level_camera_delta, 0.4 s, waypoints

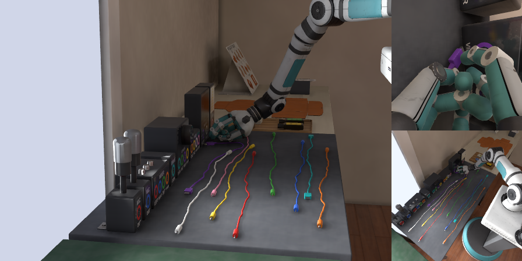R 72 501 2137, -83 53 -17, -35 -26 90, 18, tips 0 12 126, 21 -6 146, 13 17 146, 15 -9 106, 21 8 82. Base. Camera 519, 0 21 98, 100 0 0

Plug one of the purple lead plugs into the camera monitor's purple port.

R515501499501507494514t500516476i501499501m501501501r497492487l498498511 B500500500
